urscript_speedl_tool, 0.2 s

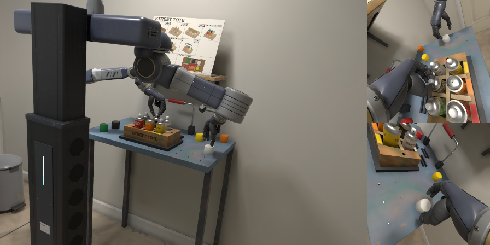R 161 391 1231, 0 100 0, -26 0 97, 60, tips 15 9 124, 24 84 125, 6 84 126, -10 40 66, -22 39 60. L -104 325 1377, 6 100 0, -100 6 -5, 7, tips 18 -34 123, 26 -57 126, 5 -55 124, -10 -43 56, -22 -42 51. Base. Camera 460, 3 25 97, 99 -11 0

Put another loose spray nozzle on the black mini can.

speedl(in_tool([0.000, 0.000, 0.000, 0.00, 0.00, 0.00]), a=5) # right
rq_move(96) # right
set_thumb([0.000, 0.000, 0.000]) # right
set_index([0.000, 0.000, 0.000]) # right
set_middle([0.000, 0.000, 0.000]) # right
set_ring([0.000, 0.000, 0.000]) # right
set_little([0.000, 0.000, 0.000]) # right
speedl(in_tool([0.001, -0.007, -0.014, 0.00, 0.00, 0.00]), a=5) # left
rq_move(218) # left
set_thumb([0.002, 0.020, 0.001]) # left
set_index([0.002, -0.017, 0.000]) # left
set_middle([0.000, -0.018, 0.004]) # left
set_ring([0.000, 0.000, 0.000]) # left
set_little([0.000, 0.000, 0.000]) # left
set_base([0.000, 0.000, 0.00])
